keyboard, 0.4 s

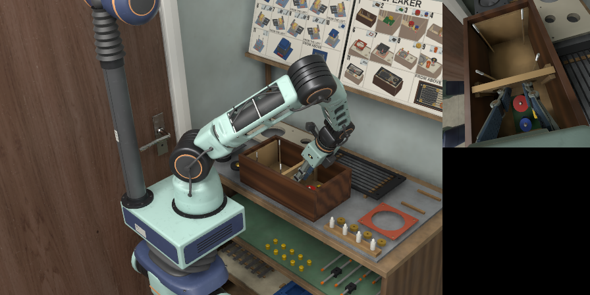R 185 1014 1502, -34 86 38, 75 0 66, 29. Base. Camera 1090, -4 51 86, 100 7 0

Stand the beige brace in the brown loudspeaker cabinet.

> f8 x10
